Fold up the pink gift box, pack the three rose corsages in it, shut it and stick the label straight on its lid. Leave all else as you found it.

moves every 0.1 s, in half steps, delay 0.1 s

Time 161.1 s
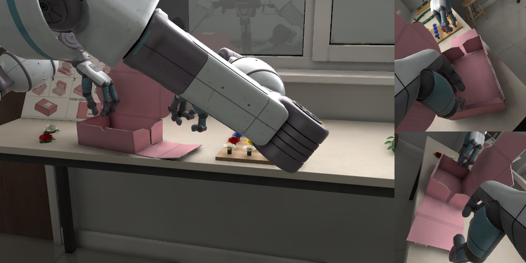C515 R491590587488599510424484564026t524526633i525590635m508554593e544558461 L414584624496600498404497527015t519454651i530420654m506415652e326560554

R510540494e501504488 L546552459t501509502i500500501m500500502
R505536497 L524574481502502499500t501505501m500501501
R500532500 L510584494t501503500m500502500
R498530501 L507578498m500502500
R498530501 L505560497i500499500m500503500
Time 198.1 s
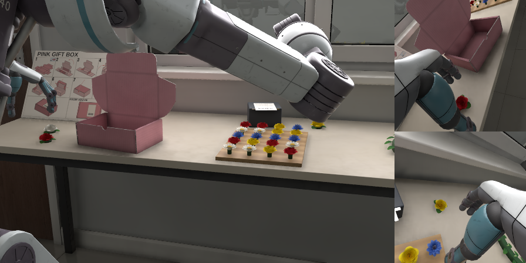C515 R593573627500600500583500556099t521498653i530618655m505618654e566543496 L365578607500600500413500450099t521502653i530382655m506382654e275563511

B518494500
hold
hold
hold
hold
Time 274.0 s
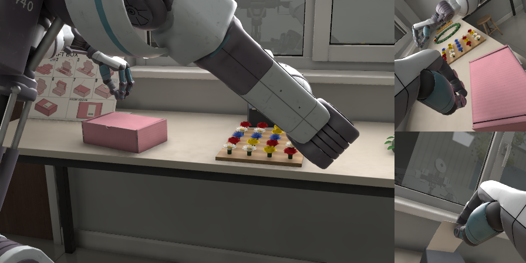C515 R548559647507564576537427558000t522551652i525566654m509556579e563567480 L429574641517598495405517527000t521451652i529436654m506437654e318518578

R393496467500514500500t503516494i504479491e445550506
R393498467500512500500t504519493i505476489e440548509
R393496467500512500500t504522491i505473487e437546512
R393498465500514500500t505525489i506470485e432544515
R393498465501514498500e429542518
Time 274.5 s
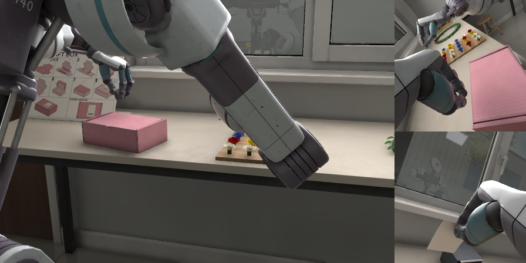C515 R524558639515564575543427554000t522551651i525565654m509556579e551576482 L429574641517598495405517527000t521451652i529436654m506437654e318518578

R393500467501512498500e424540519
R393502467500512500500e420538520
R393504467500514500500e416534519
R393504467500514500500e414532520
R393508467498512499500e410530517
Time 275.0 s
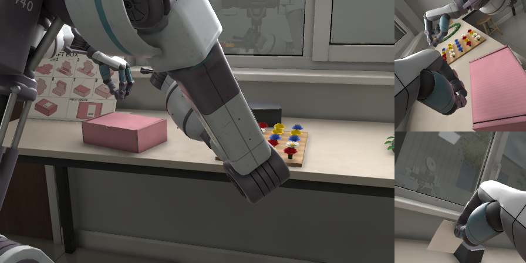C515 R495558630524564573549427548000t522551651i525565654m509556579e528588487 L429574642517598495405517527000t521451652i529436654m506437654e318518578

R393510467498512499500e409528517
R393508467500512500500e409522517
R393510467500514500500e409518515
R395510468498514499500e407514515
R394510470498512499500e412508518
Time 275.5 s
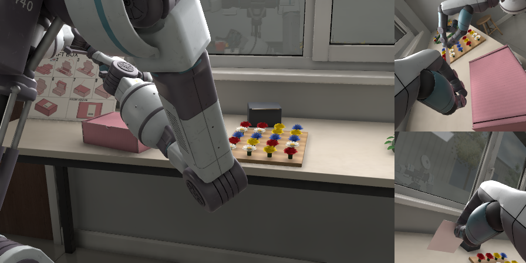C515 R470560622531564570554427543000t522551651i525565654m509556579e510593490 L429574641517598495405517527000t521451652i529436654m506437654e318518578

R395512468500512500500e443492536
R399510469500512500500t504521491i505473487e473470561
R416508473498510499500t505524489i506471484e492460570
R435506481498508499500e495460565
R463504490e497474541
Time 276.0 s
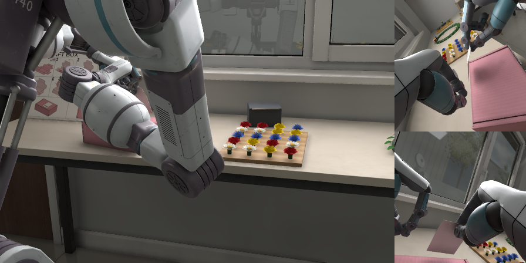C515 R445563613539564567557427537000t522551651i525565654m509556579e497588504 L429574642517598495405517527000t521451652i529436654m506437654e318518578

Ri506471485
hold
Rt504518493i504476489m500500499
Rt503512496i503482492m500501498
Rt503507498i502487495m500500499
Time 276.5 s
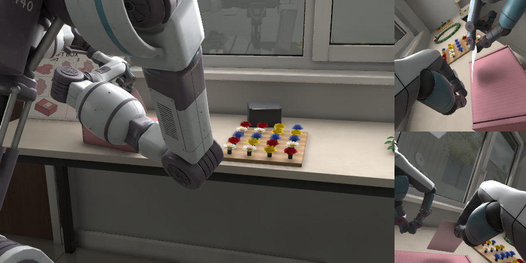C515 R443563613539564566558427537000t522551651i526565654m509556578e497586506 L429574641517598495405517527000t521451652i529436654m506437654e318518578

R501506498499496498500e513498499
R502516494499490496500e535496499
R503524490497488495500e540496496
R500526492e525500492
R496524493498496501500
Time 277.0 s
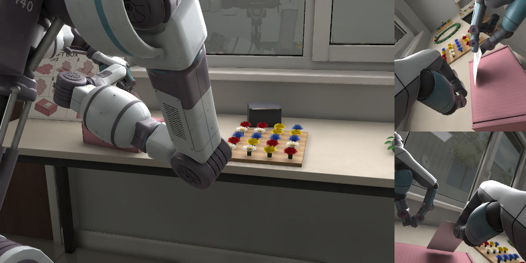C515 R443567612537564567553426541000t522550652i526565654m509556577e502586505 L429574641517598495405517527000t521451652i529436654m506437654e318518578

R489524487497498503500
R488524482495500503500t503509497m500500501
R489522480493500504500
R492518485493500504500
hold
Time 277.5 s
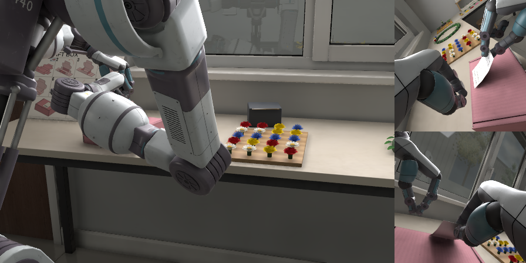C515 R441573608534568565555429545000t522550652i526565654m509556578e501588502 L429574641517598495405517527000t521451652i529436654m506437654e318518578

hold
hold
R498500499500502500500e505492512
R495500497e507486520
R493500494500504500500e504484524
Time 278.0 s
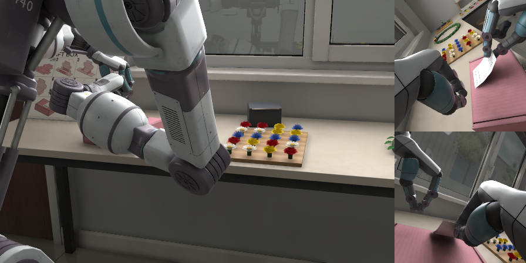C515 R440573608534568564556430545000t522550652i526565654m509556578e501588502 L429574641517598495405517527000t521451652i529436654m506437654e318518578

R495502495498504499500e503486521 L503502497
R494510492493504504500e504484522 L515506481
R494518492488502507500e509482521 L530510465
R494522490485500508500t503511497i502485494e502492509 L542512451
R496526491483500510500t503510497i502486494e497502497 L546516444
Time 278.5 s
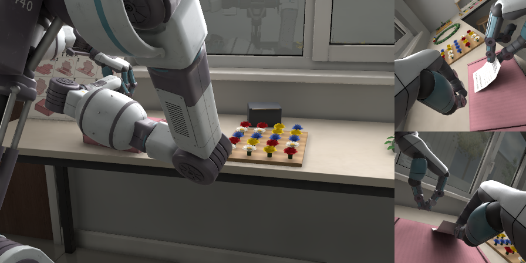C515 R439576605534573560559434547000t522550652i526565654m509556578e503584507 L433575637517598495405517527000t521451652i529436654m506437654e318518577

R496526493482500512500t503509497i502487495e499498502 L549518441
R495524495485500510500e507488514 L548516444
R499514496490500506500t503511496i502486494e509490513 L540522451
R501506498495500503500t504514495i503482492e503496505 L527532460
Rt504513496i503484493 L514536473
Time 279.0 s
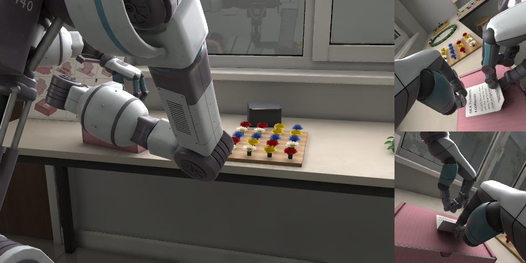C515 R438582604528581551563444554000t522550652i525565654m509556578e503583509 L444581623516599495405517527000t521451652i529436654m506437654e318521577

Rt503509497i501487495 L502536486
R498500499 L497532495
L498526499
Rt504513495i503485493 Lt502489497i500509497m500504499
Rt503510497i502488495 L502524499t503479491i500517493m501508496
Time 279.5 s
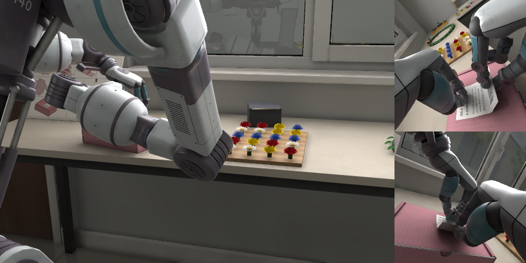C515 R437582603528581551563445554000t522549652i525564654m509556578e503582509 L445586620517598496405517527000t521448651i530434655m506436654e318523576

Rt504513496i503485494 Lt504473487i499521490m501510495
Rt503510497i502488495 Lt504475487
Li497518491m500507496
Lt504477488i499518491
R501502504i502487495 Lt504477489i499519491
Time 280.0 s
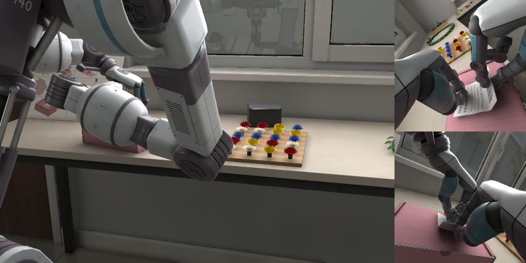C515 R437582603528581551563445554000t522550652i525565654m509556578e503583509 L445586620516599496405517527000t520445650i531436654m505439653e318523576

R503502505 Lt504478490i495516493
Li494511495
Li499517492
hold
Lt505482492
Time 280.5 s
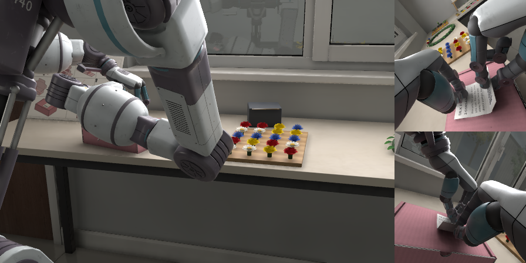C515 R438582604528582551563445554000t522550652i525565654m509556578e503583509 L445586620517598495405518527000t519439648i530439653m504439652e318523576

R501500502t502505499i501494498 Lt506482492m502507497
R503500505t500499500i500499500 Lt506485493i500516493m502506498
R505498505i500501500 Lt504492496i501511495m501504499
R505498505t500499500 Lt502499499i499505498m501501500
R505498505i500501500 Lt499506501i495496502m500498502
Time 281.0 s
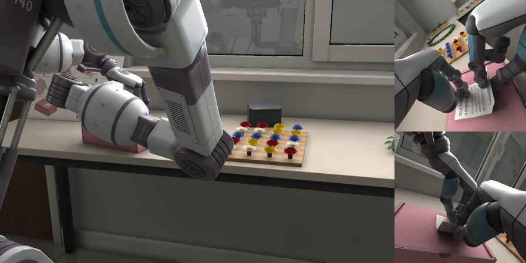C515 R438581604528582551563445554000t522548653i525566654m509556578e504582509 L445586620517598495405518527000t521439648i535442652m505440652e318523576

R505498505t500499500i500502500 Lt499511503i498494503m500496503
R503498503t499495500i499506500m500500501 Lt499511503m499496503
R499500498t499492500i499508500m500500502 Lt499511503i501496502
R494500490t499491500m500498509 Li501495502
R491500487t498493500m500499506 Lt498511502i502494502m499495503
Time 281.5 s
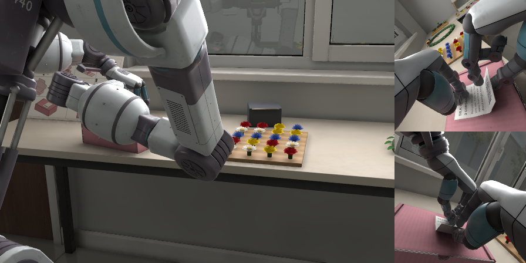C515 R438581604528582551563445554002t522542653i524572654m509556580e504582509 L445586620517598496405518527000t519442647i532440654m505440652e318523576

R490500485t499495500i500502500m500499508
R488498482t499500501m500500507e496500501 Lt497511502i502493502m498494504
R487498480t500503501e496500501 Lm498493504
R487498480e494502500
R488500482 Lm498492505
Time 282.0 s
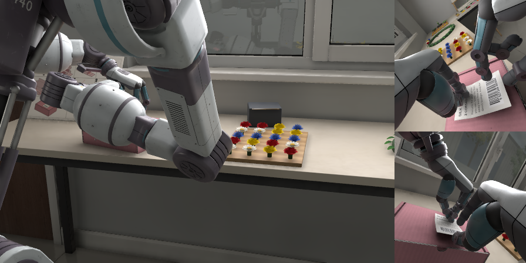C515 R435580599528581551563445554006t521539654i524575654m509554592e503583509 L445586620517598496405518527000t519443646i533440654m505441652e318523576

Ri499500501m500500501
Lm497492505
Lm497491505
hold
Lt498508502
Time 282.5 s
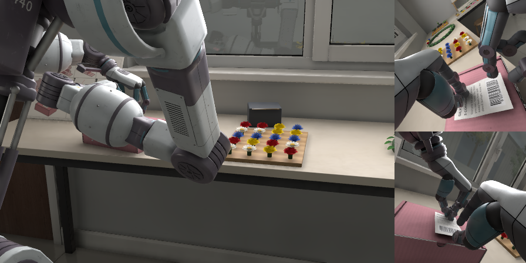C515 R434580597528581551563445554004t521540654i524575655m509554593e502584508 L445586620517598496405518527000t519447647i533438655m504440652e318523576

Li500497501
R501504504 Lt501492498i499505498m499496503
Lt503480493i498513493m500501500
Lt504474490i496519490m500504498
Lt504478492i496516492m501504498
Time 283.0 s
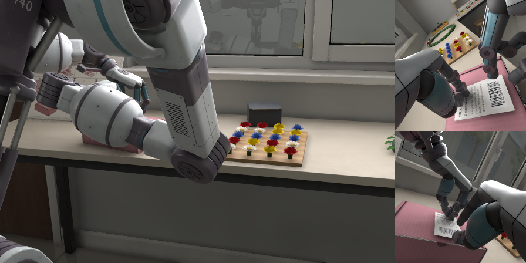C515 R434580597528581551563445554004t521540654i524575655m509554593e502584508 L446586620517598495405518527000t519442646i532440653m504440652e318524576

Li497516492m502505498
R498502499 Lt506481493i500517492
R488506484 Lt504486494i495510495
R473512468e475522477 Lt506486494i500514493
R464522455e463534461 Lt506489495i502513494m503507498
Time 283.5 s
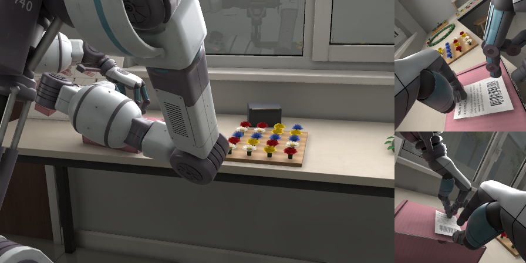C515 R432580595528581551563445554004t521540654i524575655m509554593e501584508 L445586620517598496405518527000t518435646i530441653m503437652e318523576

R467530454e461536452 Lt504496498i501508497m502504499
R477544469 Lt503503500i502503499m502503500
R490556489 Lt499510503i497494503m500500502
R501560502 Lt498514504i499492503m500498502
R504554507 L499518498m500497503
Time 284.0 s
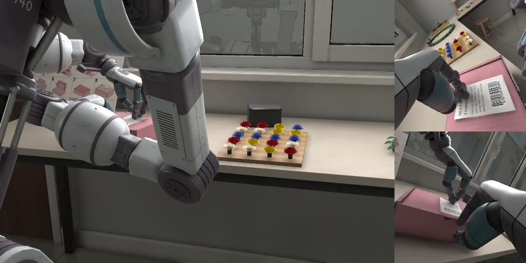C515 R427591587528581551563445554004t521540654i524575655m509554593e494591498 L445586620517598496405518527000t519437646i532442653m504438653e318523576

R507538514e508504494 L496516491t498513504i501493502
R508522517e510498503 L493514481t498514504i502493503
R507508512 L488512474t497514503
L484512473i503493503
L483512471e480488489
